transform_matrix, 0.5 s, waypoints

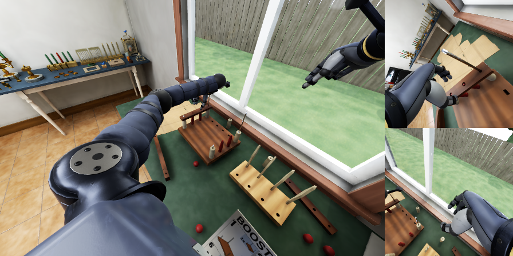R 646 72 491, -1 38 -92, 99 11 3, 25, tips 15 19 124, 15 74 125, 6 43 74, -10 40 66, -22 39 60. L 614 500 198, -24 7 -97, -21 -98 -2, 45, tips 15 -16 124, 24 -77 125, 6 -76 125, -10 -41 64, -22 -40 58. Base. Head 44 46. Camera 109 56 680, 50 49 -71, 70 -71 0
right matrix: -0.118 0.993 -0.012 0.646 0.916 0.113 0.385 0.072 0.383 0.034 -0.923 0.491; gripper: 0.025; thumb: 0.015 0.019 0.124; index: 0.015 0.074 0.125; middle: 0.006 0.043 0.074; ring: -0.010 0.040 0.066; little: -0.022 0.039 0.060
left matrix: 0.948 -0.212 -0.237 0.614 -0.200 -0.977 0.074 0.500 -0.247 -0.023 -0.969 0.198; gripper: 0.045; thumb: 0.015 -0.016 0.124; index: 0.024 -0.077 0.125; middle: 0.006 -0.076 0.125; ring: -0.010 -0.041 0.064; little: -0.022 -0.040 0.058
base: 0.000 0.000 0.000
head: 0.776 0.796

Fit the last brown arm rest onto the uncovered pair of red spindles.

right matrix: -0.118 0.993 -0.012 0.646 0.916 0.113 0.385 0.072 0.383 0.035 -0.923 0.491; index: 0.015 0.075 0.125; middle: 0.006 0.044 0.073; little: -0.021 0.039 0.059
left matrix: 0.867 -0.492 -0.076 0.594 -0.494 -0.869 -0.013 0.489 -0.059 0.049 -0.997 0.242; thumb: 0.015 -0.017 0.124; index: 0.024 -0.076 0.125; ring: -0.010 -0.040 0.065; little: -0.021 -0.040 0.059
